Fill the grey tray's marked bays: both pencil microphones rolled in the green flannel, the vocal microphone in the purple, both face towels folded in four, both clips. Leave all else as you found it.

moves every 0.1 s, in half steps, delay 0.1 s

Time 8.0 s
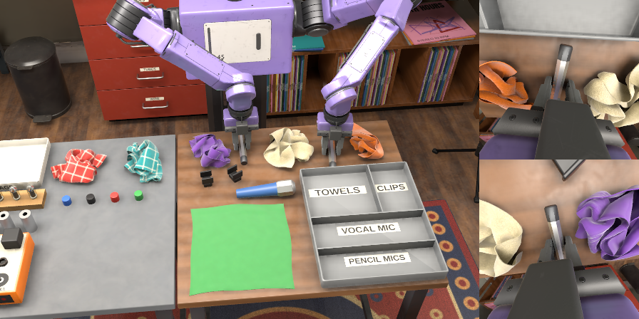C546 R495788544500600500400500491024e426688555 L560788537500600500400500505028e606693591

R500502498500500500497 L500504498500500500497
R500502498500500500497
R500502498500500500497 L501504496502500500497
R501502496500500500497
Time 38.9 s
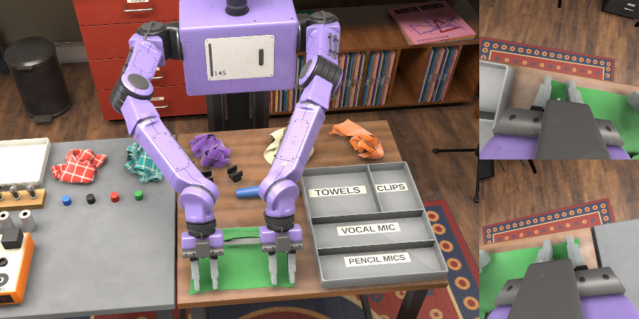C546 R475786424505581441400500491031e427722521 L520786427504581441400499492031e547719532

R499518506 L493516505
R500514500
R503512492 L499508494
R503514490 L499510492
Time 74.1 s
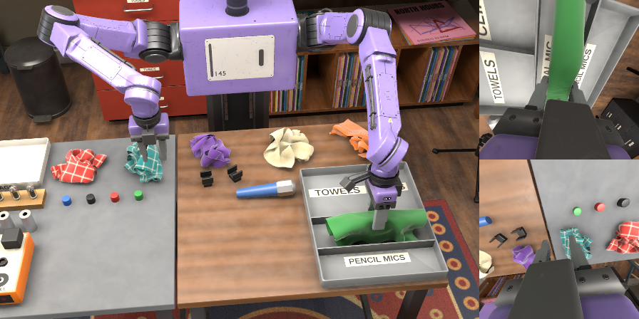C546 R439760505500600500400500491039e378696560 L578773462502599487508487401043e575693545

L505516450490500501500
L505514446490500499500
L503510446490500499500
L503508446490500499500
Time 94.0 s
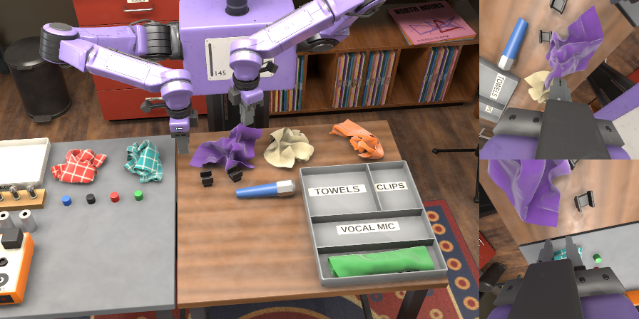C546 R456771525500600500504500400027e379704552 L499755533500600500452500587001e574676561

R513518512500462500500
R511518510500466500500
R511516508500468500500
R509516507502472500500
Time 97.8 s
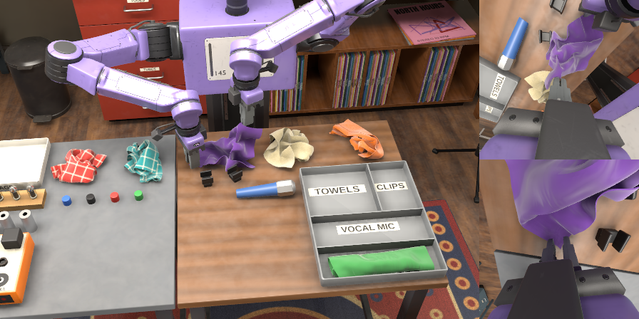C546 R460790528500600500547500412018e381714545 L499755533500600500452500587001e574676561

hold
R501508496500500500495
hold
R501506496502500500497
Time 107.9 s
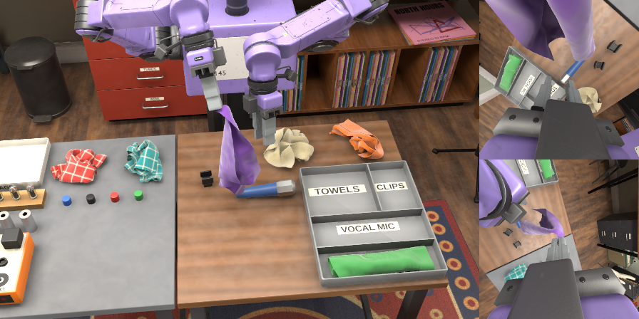C546 R484696480522587455495455411002e408682545 L510732492502596474451524584030e574679557

L520508519495492525503
L521508523494488531500
L521508525493488535503e591516547
L515510526493488535500e587522546
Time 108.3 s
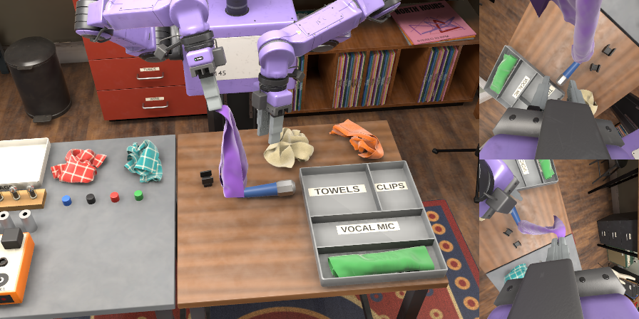C546 R484696480522587455495455411002e408682545 L513733495493596472445520581037e583680561

L507512523491488535503
L497518520490486531500
L490522517488486529500
L481530518486484526500
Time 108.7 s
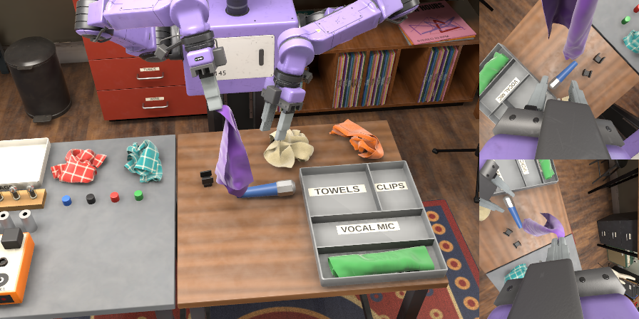C546 R484696480522587455495455411002e408682545 L515734499476591466436512576043e596684566

L477536517484482528504
L476540517484482528500
L474544517486482526500
L474542515487486524500e509494523
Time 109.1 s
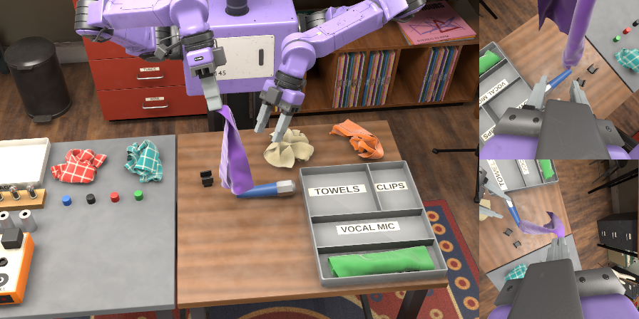C546 R484696480522587455495455411002e408682545 L511739503465581454426506567047e601686571

L476538513489488521503e504492519
L481530509490490517500e502494514
L487522506494492511500e500492512
L492514503497496508500e500492512
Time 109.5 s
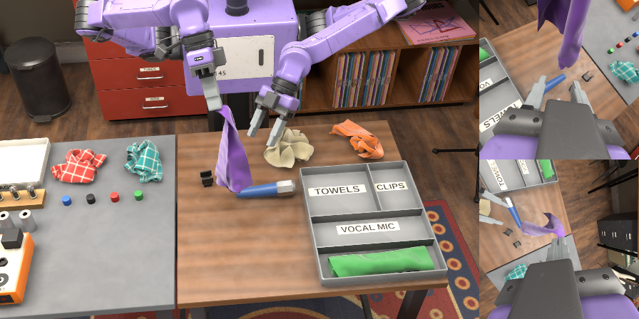C546 R484696480522587455495455411002e408682545 L508745505459574446421502561050e601685572

hold
hold
hold
hold
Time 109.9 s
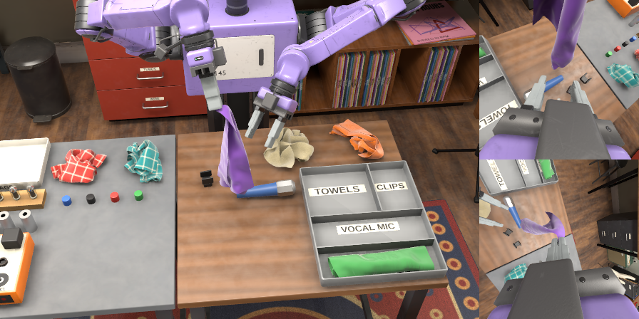C546 R484696480522587455495455411002e408682545 L506747506458571443420499559050e601685572

hold
hold
hold
hold
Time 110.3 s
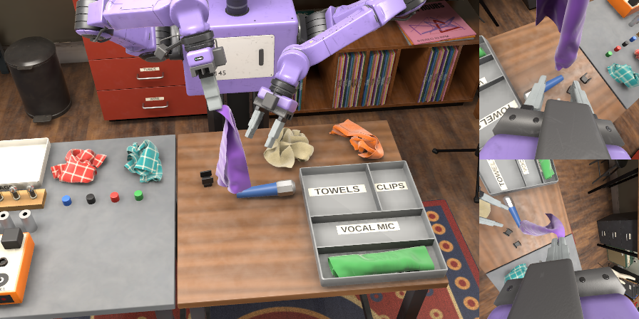C546 R484696480522587455495455411002e408682545 L506747506458571443420499559050e601685572

hold
hold
hold
hold
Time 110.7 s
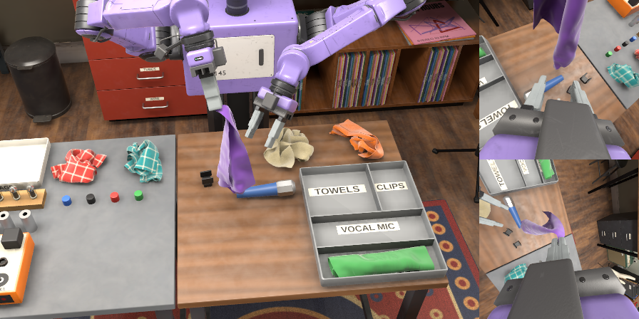C546 R484696480522587455495455411002e408682545 L506747506458571443420499559050e601685572

hold
hold
hold
hold
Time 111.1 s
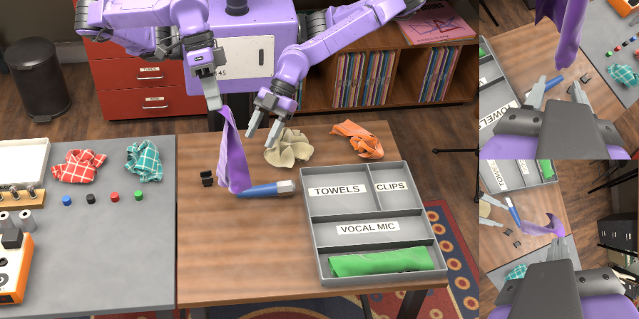C546 R484696480522587455495455411002e408682545 L506747506458571443420499559050e601685572

hold
hold
hold
hold
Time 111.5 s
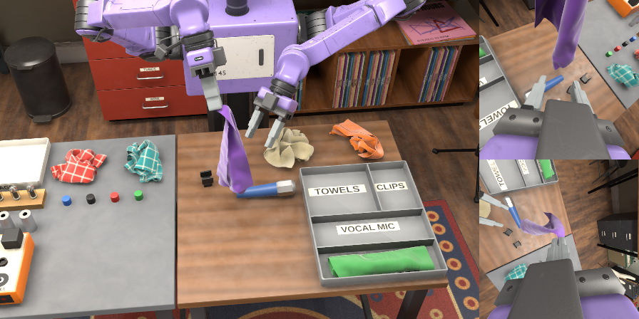C546 R484696480522587455495455411002e408682545 L506747506458571443420499559050e601685572

hold
hold
hold
hold
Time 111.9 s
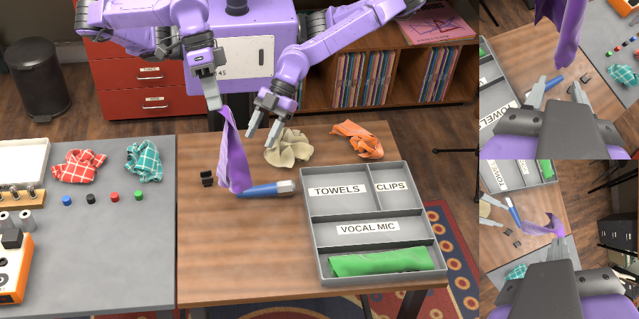C546 R484696480522587455495455411002e408682545 L506747506458571443420499559050e601685572

hold
hold
hold
hold
hold
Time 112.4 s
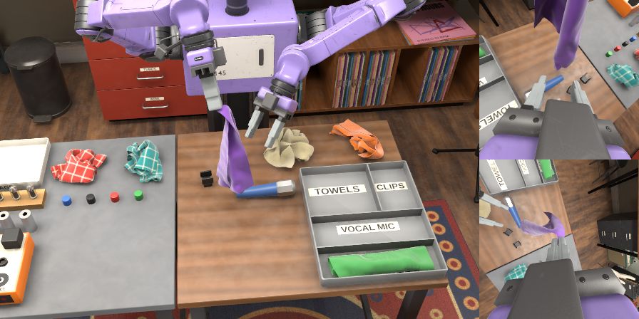C546 R484696480522587455495455411002e408682545 L506747506458571443420499559050e601685572

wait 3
R500502498500498500500
R500502498500494500500 L502502498
R500502498500490500500
R501502496500486500500 L502502500500502500500
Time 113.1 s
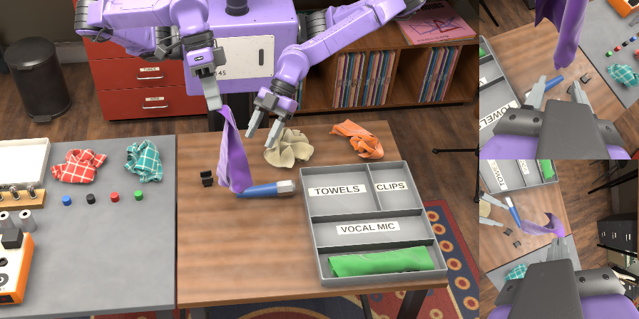C546 R484696481522587455496455411002e408683545 L506747506458571443420499559050e601685572

R501502496500484500500 L502502500
R499502496500482500500 L504500501
R498502498500478500500 L504500501500502500500
R498502498500476500500 L506500503
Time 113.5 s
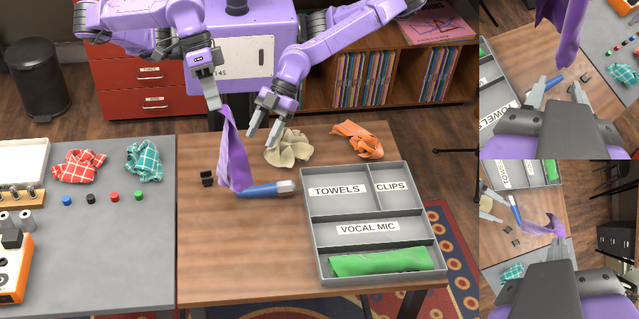C546 R484696481526587457504455411002e407684545 L507747507457570444420499560050e602686572

R498502498500472500500e480514497 L506500503
R498502498500470500500 L506500503500502500500
R498502498500468500500 L506500503
R498502498500468500500 L506500503500504500500
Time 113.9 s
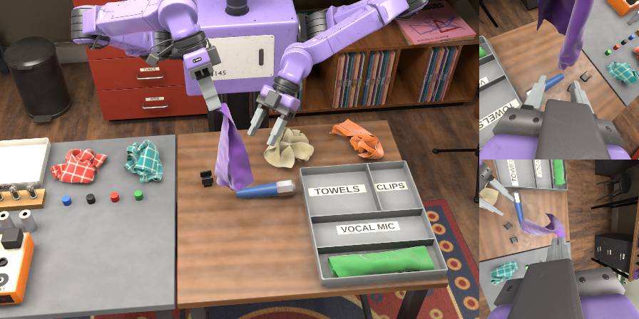C546 R483696481531587461515455412002e405687543 L508746507457570444421500561050e603686574

R498502500500466500500 L505500505
R498502500500464500500 L507500505500504500500
R498502500500462500500 L507500505
R496502499500462500500 L508498503500504498500
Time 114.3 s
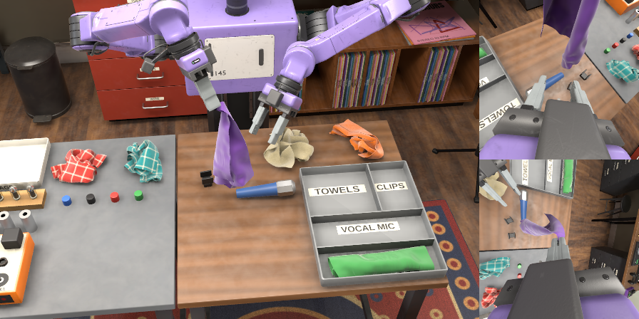C546 R483696481539587469534455417002e404690541 L509746509456570444422500562050e605687575

R496502499500462500500 L508498503
R496502499500462500500e493514493 L505498505500504500500
R496502499500460500500 L505500505
R496502499500460500500 L507500505500504500500
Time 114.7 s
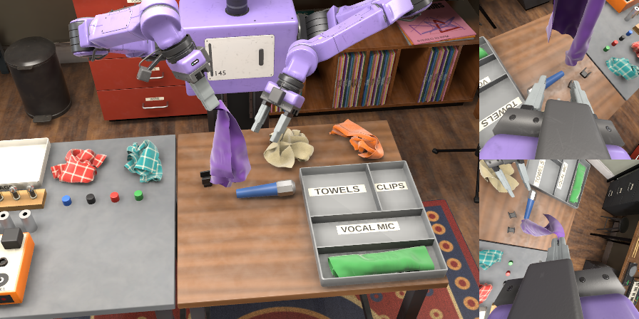C546 R482696482545587478552455427002e404692539 L510745510455570445423500564050e607688576

R496502499500460500500 L507500505
R496502499500462500500 L507498505
R496502499500462500500 L507498505502502500500
R494502499500462500500 L508498503502504500500
